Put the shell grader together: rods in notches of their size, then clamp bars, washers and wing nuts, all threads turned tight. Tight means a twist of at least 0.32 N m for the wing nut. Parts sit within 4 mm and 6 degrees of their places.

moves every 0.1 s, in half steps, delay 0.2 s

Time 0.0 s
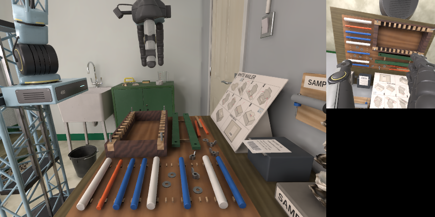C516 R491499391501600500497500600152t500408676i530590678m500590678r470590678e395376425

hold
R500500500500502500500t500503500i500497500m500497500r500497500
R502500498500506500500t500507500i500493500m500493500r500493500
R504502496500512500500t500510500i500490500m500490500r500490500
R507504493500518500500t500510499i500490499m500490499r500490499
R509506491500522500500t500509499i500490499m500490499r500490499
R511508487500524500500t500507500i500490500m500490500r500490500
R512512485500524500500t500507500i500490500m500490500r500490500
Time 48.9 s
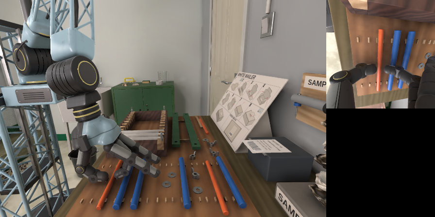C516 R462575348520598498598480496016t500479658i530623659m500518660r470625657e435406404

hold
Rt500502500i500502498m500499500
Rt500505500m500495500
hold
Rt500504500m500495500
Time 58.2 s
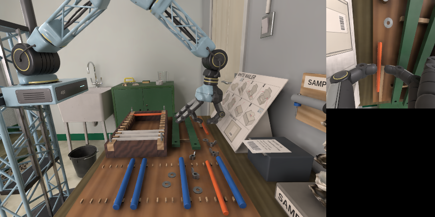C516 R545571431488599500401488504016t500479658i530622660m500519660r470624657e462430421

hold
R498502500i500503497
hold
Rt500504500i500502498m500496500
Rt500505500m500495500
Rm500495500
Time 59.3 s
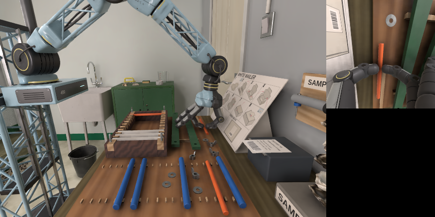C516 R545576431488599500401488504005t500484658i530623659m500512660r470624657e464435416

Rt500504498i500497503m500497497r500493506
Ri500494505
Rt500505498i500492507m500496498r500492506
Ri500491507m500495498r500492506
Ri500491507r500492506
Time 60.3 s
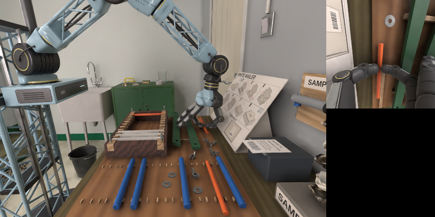C516 R545575431486599500401486504004t500483658i530616665m500510660r470617663e464436417

R492460503499510494500r500492505e474468479
R481432506499522494500r500492505e461440490
R457410513499542494500r500493504e444410506
R434408521500558496500i500503498r500494503e431394517
R411424530500568498500e424392526
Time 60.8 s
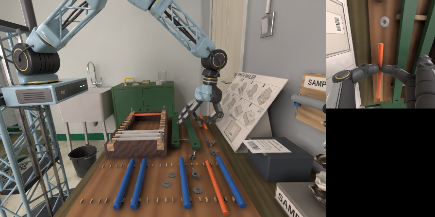C516 R543568432488599501401488511004t500483658i530608670m500511661r470606670e460430414

R393444536500570498500e423396534
R379464539500570500500e422404540
R370478542500568500500e424414546
R366496544500568500500e429428550
R366508544500568500500e435438553
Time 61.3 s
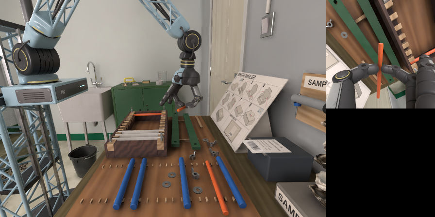C516 R520551439494600505423492563004t500483658i530609670m500511661r470601673e441403421

R370514544500570502500
R374518542500570502500
R385522538498564502500
R401522533498554502500
R432516523500536502500
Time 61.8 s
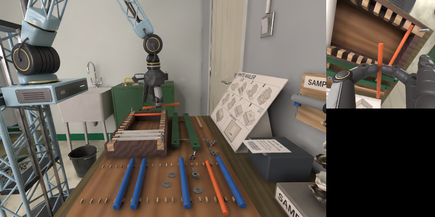C516 R486552450500600507475493596004t500483658i530609670m500511661r470601673e424387434

R457510513500520502500
R482504504
R494500503
hold
hold
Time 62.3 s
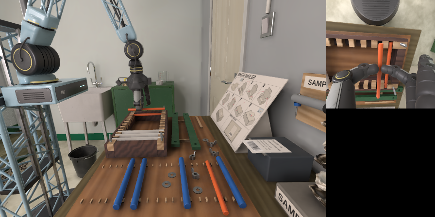C516 R470556455502600507504493600004t500483658i530609670m500511661r470601673e419384441

hold
hold
hold
R502500498
hold
hold
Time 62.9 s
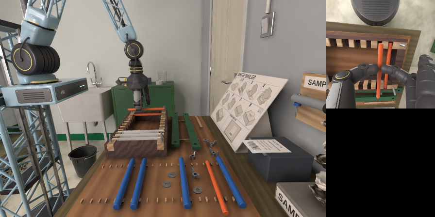C516 R470556455501600507503493600004t500483658i530609670m500511661r470601673e419384441

hold
R498508500500502500500
R500516500
R500524500
R500528500
R498528500
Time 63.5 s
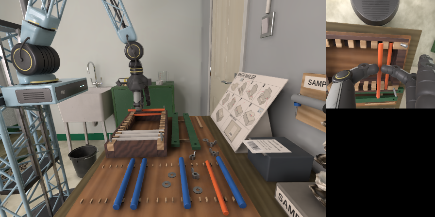C516 R470558454501600507504493600004t500483658i530609670m500511661r470601673e421385441

R500524500t500503499m500496498
R498518500t500501499i500501500m500499499
R500514500t500499500m500501500
hold
Rt500498500i500499501m500501500
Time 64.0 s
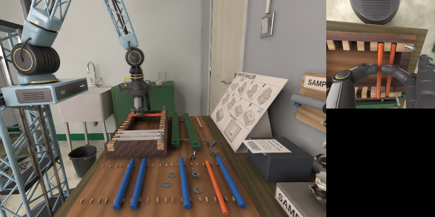C516 R470564454501600507504493600004t500483658i530609670m500511661r470601673e427388441

Rt500496500i500507495m500506500r500511494
Ri500511492r500515491
Rt500498500i500507495r500515490
Rt500500499i500505496r500513490
R500496500t500501500i500505495r500510492
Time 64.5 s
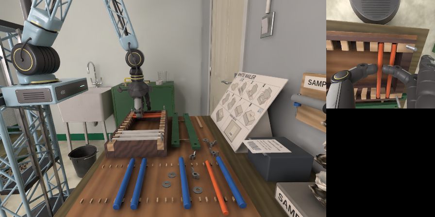C516 R470565454501600507504493600012t500480658i530613667m500515661r470609668e428389441

R500490500i500507494
R499480492500506500500r500504497
R498470478502516500500m500500499
R499470452504534498500t500497500i500501499m500504500
R500478426504550498500m500504500
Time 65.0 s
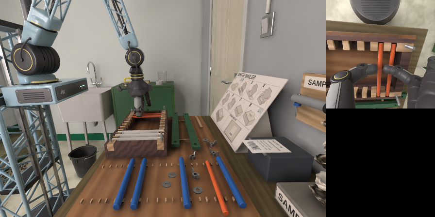C516 R470563454501600507506493600013t500480658i530624658m500517661r470624658e426388441

R499488400504558500500m500503500
R500492383504560500500i500502498
R498494371504556498500
R498496369504552498500t500499500e480504444
R498498369504550498500e484506445
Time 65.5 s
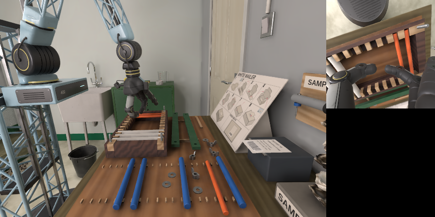C516 R471558434506599509545490588019t500478658i530623659m500520660r470625657e418385430

R500500371502548498500
R498502369502546498500
R498504371502546496500
R498504369500546496500
R498506371500548496500
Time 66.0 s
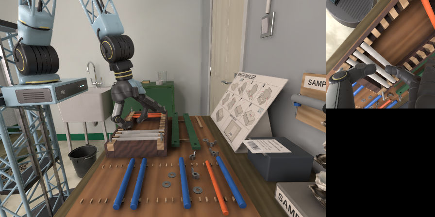C516 R471557400512599509579485560020t500477658i530623659m500521660r470625657e414387415

R501510373500550496500
R499516373500552496500
R499520379500550496500
R499524392500546496500
R499522418498532496500
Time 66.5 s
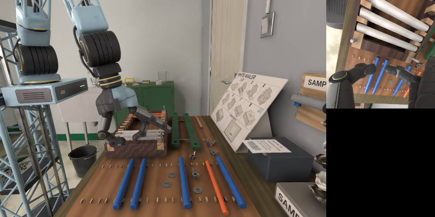C516 R471559367518598503596482520020t500477658i530623659m500521660r470625657e413392401

R500516448498516498500
R501508476498506498500
hold
hold
hold
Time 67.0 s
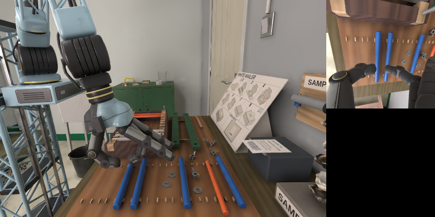C516 R471564348520598499598480496020t500477658i530623659m500521660r470625657e416398392

hold
R500500500
R500504500e508504503
R500518500
R500534502
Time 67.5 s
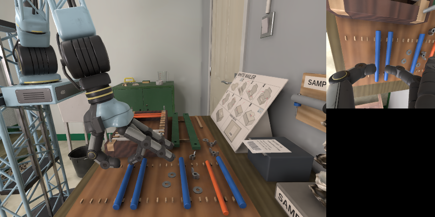C516 R471564348520598498598479496020t500477658i530623659m500521660r470625657e415398392

R500548500
R500550500
R500538500
R500520502
R498508502
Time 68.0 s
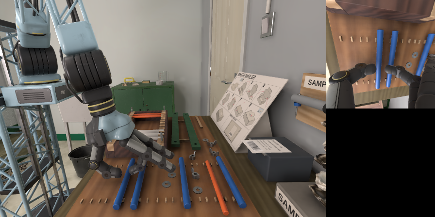C516 R471572348520598498598480496020t500477658i530623659m500521660r470625657e419404387

hold
hold
Rt500503500i500502498m500497500
Rt500505500m500495500
Rt500505500m500495500
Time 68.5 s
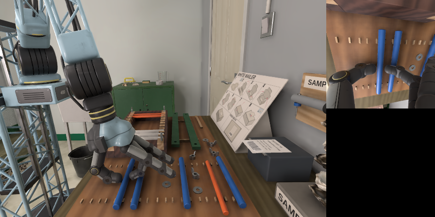C516 R471576348520598498598480496020t500477658i530623659m500521660r470625657e419406385

Rt500504500i500502498m500495500
Rt500504500m500495500
Rt500500499m500495500
Rm500498499r500499501
Rt500501498i500499500m500496497r500494505
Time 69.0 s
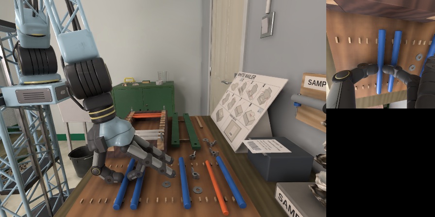C516 R471576348520598498598480496008t500483658i530622660m500514661r470625657e419406385

Ri500495504r500493506
Rt500504499i500494505m500496498r500492506
Ri500496503r500492506
Ri500498502r500492506
Ri500498501r500492505
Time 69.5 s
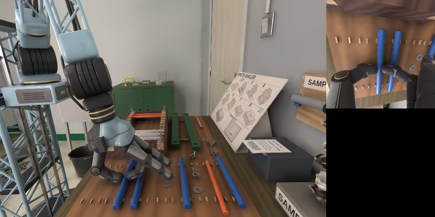C516 R471576348520598498598480496008t500482658i530614666m500513660r470617663e419406385

R500498500i500498501r500492505
R500492500r500492505
R500478500m500495497r500492504
R500456504500506500500
R501434512500516500500
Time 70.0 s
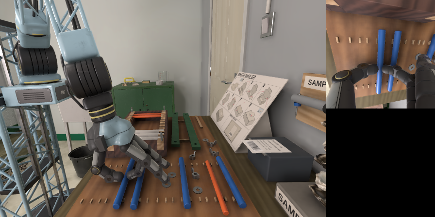C516 R471575348520598498598480496008t500482658i530606671m500513660r470605671e419405386

R503418528500532498500
R504416542500546498500e488438596
R504432554500550498500e492448593
R504452560500548500500e499460587
R505466562498546500500e505470584
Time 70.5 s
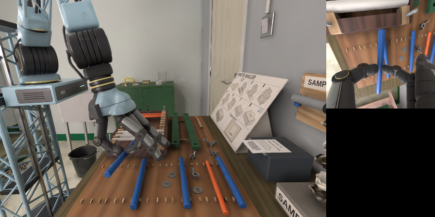C516 R472557354521597493593478472008t500482658i530606672m500513660r470600673e416393401

R506476560498542500500e510478577
R506486558498538498500e513486569
R506494554500534500500e517490565
R504496554500534500500e521494566
R504500556498534500500e523496568
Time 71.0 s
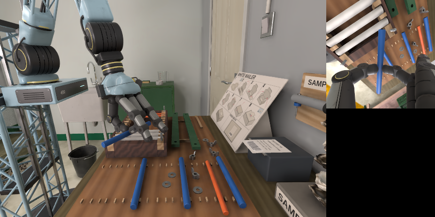C516 R473550368519597485578476442008t500482658i530606672m500513660r470600673e416386421

R506504558498534500500e524500570
R506508560498534500500e526504572
R506508560498534500500e526506574
R504508560498534500500e528508573
R504514560498536500500e530514577
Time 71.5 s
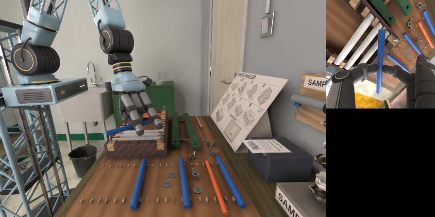C516 R474551384514597479554475420008t500482658i530606672m500513660r470600673e421385438

R507516562498538500500e531518579
R507516562498540498500e527520580
R507516564498542498500e527522580
R505520570498546500500e527526580
R508522572498546502500e524528572
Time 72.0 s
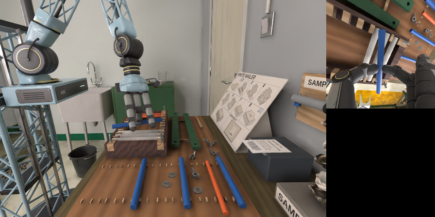C516 R475554399508596474524473407008t500482658i530606672m500513660r470600673e427388458

R506518556498534500500e518522556
R504512536498520500500e510514537
R502506516e506506515
Re500502502
hold
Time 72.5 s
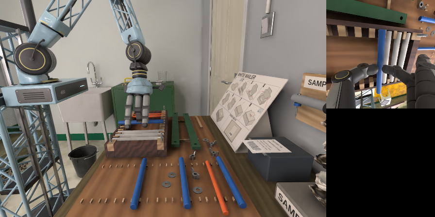C516 R476559413499596472496472404008t500482658i530606672m500513660r470600673e432394474

hold
R500506500504500500500
R500512500506500499500
R500518498506500499500
R500522498
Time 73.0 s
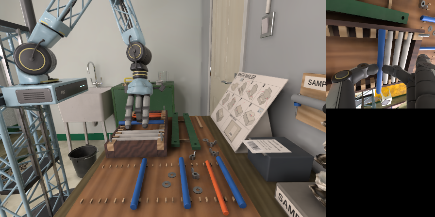C516 R476560414499596473496473404008t500482658i530606672m500513660r470600673e433394473

R498524500502502500500
R498522500t500502498i500504497m500497498
R500516500t500501499i500502499m500499499
R500510500t500499500i500501500m500501500
R500504500
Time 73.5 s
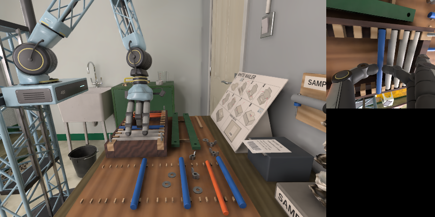C516 R476565413499597476495476403008t500482658i530605672m500513660r470600673e437397469

Rt500498500m500501500
R500500500i500499501m500502500
Rt500496500i500506496m500505500r500508496
Rt500497500i500512491r500516491
Rt500498500i500514489r500518488
Ri500511492r500514490
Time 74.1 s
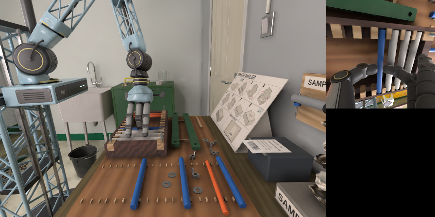C516 R476566413499597476495476403012t500480658i530607671m500516660r470602673e438398469

R500494502i500508493r500510492
R500486502500498500500i500505496
R504468502500490500500i500504497
R508452497500478500500t500499500m500501500r500502498
R518442480502460500500m500502500
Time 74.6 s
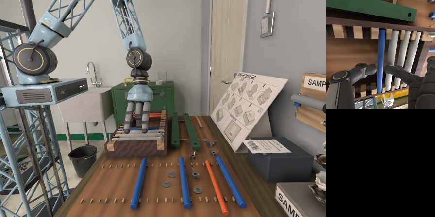C516 R476565414499597476496476403017t500478658i530623659m500519660r470623659e437397469

R528440463502444500500
R536450444502438500500i500501499e460466424
R540464437502440500500e476480426
R539478433502444500500e490494427
R541488427502448500500e500502428
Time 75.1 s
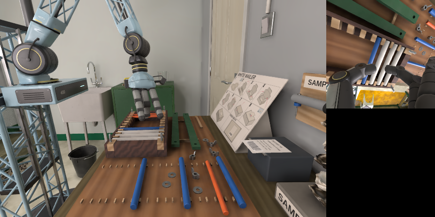C516 R482551407508597478532476408020t500477658i530624658m500521660r470624657e425387459

R540494425502450500500i500502498e506508427
R542498425502452500500e512514426
R542506425500452500500e516520426
R542510423500452500500e520526425
R540518423502450500500e522532425
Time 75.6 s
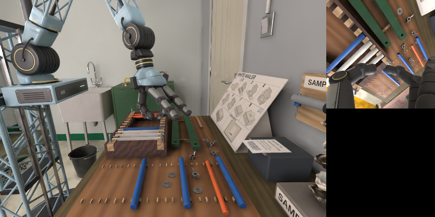C516 R492548389516597484570478432020t500477658i530623659m500521660r470624657e426388441

R540524423502450500500e526538425
R541532427500448500500e526544419
R541540429500450500500e523548409
R537552430500452500500e520556401
R530552441502462500500e517554414
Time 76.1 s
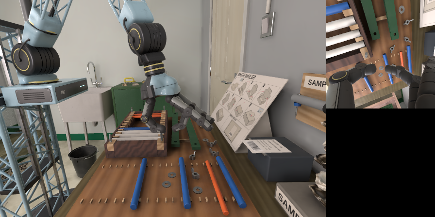C516 R504553370519598493593479469020t500477658i530623659m500521660r470624657e433397422

R520542462500476498500
R512524483500490498500
hold
hold
hold
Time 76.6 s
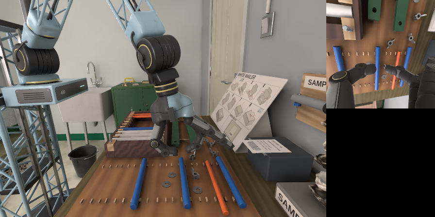C516 R511564358520598499598480496020t500477658i530623659m500521660r470625657e438408405

hold
hold
R500516500
R500530500
R500546500
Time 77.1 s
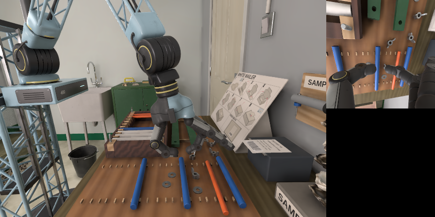C516 R511564358520598499598480496020t500477658i530623659m500521660r470625657e438409404

R500550500
R500542502
R502524500
R500510500
hold
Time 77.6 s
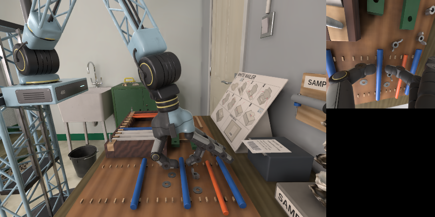C516 R511574358520598499598480496020t500477658i530623659m500521660r470625657e442415400

hold
Rt500502500i500502498m500498500
Rt500505500m500495500
Rm500495500
Rt500504500m500495500
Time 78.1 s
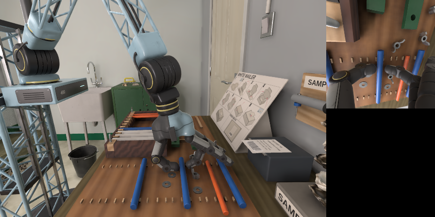C516 R511576358520598499598480496019t500478658i530622659m500520660r470625657e442415400

Rt500503500m500495500
Rt500498500m500495500
Rt500499499m500499499
Rt500501499i500501499m500497498r500498502
Rt500503498i500497502m500496497r500494505
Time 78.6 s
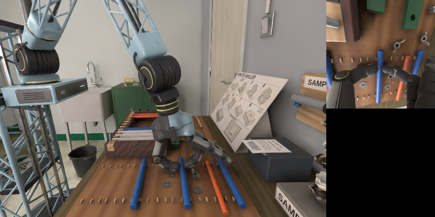C516 R511576358520598498598480496009t500481658i530622660m500513661r470625657e442415400

Ri500494505r500493506
Rt500504499i500494505r500492506
Ri500496503r500492506
Rr500492506
R500498500i500498501r500492505
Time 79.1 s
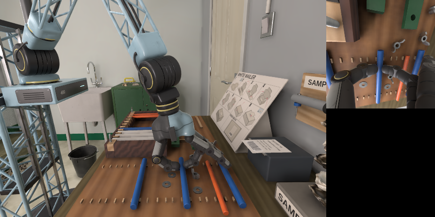C516 R511576358520598499598480496008t500482657i530614666m500513660r470616663e442415400

R500492500i500498501r500492505
R500484500i500497502r500492505
R500466500i500495503r500493504
R498448502500502500500
R497434508500510500500
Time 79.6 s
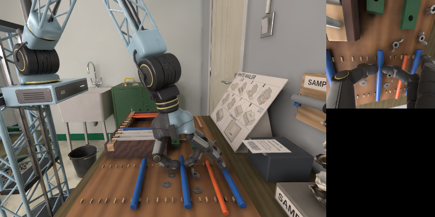C516 R511573358520598498598480496008t500482658i530610669m500513660r470604671e442415400

R494432517500520498500i500497502r500498501
R489442533500536498500
R483452546500550498500
R479462563498558498500
R475468571498558498500e496462597
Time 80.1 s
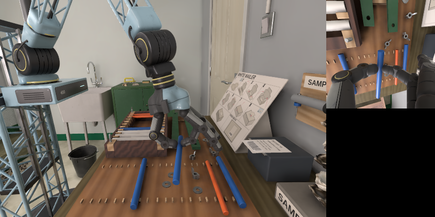C516 R509558362522598495595478478008t500482658i530604672m500513660r470600673e437404410

R474474577498554500500e489466588
R474478575498550500500e489472584
R474484577498548500500e491476585
R474484579498548500500e491480585
R472488579498548500500e491484587
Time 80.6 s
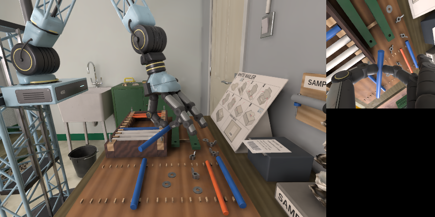C516 R502551380519597484573475436008t500482658i530604672m500513660r470600674e434394433

R474490579498548500500e491488587
R474494579498548500500e493494585
R474498579496550500500e493498583
R472500579496552500500e495502581
R472506579498552502500e500506574
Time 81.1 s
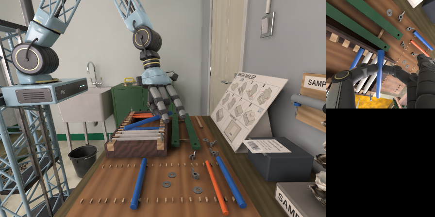C516 R495548400512597477539474412008t500482658i530604672m500513660r470600674e430390454

R474516577498552502500e506514578
R479520565498544502500e509520569
R485520548498528500500e509518551
R491512525498514500500e505510526
R495506509e503504508
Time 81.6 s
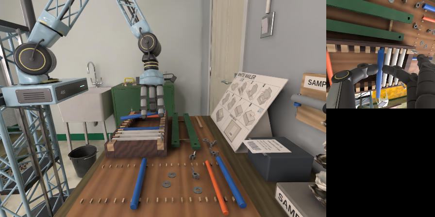C516 R488551419501596473499473404008t500482658i530604672m500513660r470600674e430392474

Re502502500
hold
hold
R500508500504500504500
R500518500507500505500
R502532498509502507500
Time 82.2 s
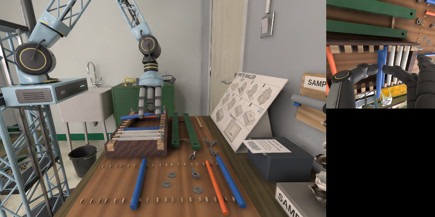C516 R487553421500596472496472404008t500482658i530604672m500513660r470600674e430393477

R500538500511502509500
R500536500509500507500
R500530500506500503500
R500526500
R500524500m500497499
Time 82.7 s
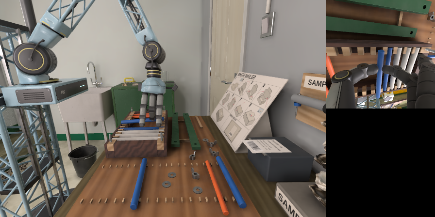C516 R487560421493597479497478402008t500482658i530604672m500513660r470600674e438398471

R500520500t500501500m500499500
R500514500t500499500m500501500
hold
Rt500498500m500501500
Rt500498500m500502500
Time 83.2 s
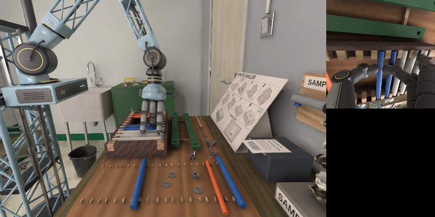C516 R487566421493598480497480402008t500482658i530604672m500514660r470600674e442401469

Rt500496500m500504500
Rt500497500
hold
hold
R500496500
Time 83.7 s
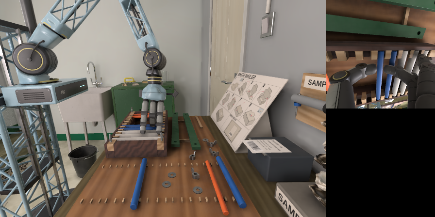C516 R487566421493598479497479402016t500478658i530604672m500518660r470600674e442401470

R502486502500502500500
R508468497502510500500
R517452486502524500500i500509494m500501500r500511494
R534444460504542498500t500499500i500513491m500503500r500516490
R549448434504558498500i500513491r500516489
R561460407504564496500i500512490r500514490
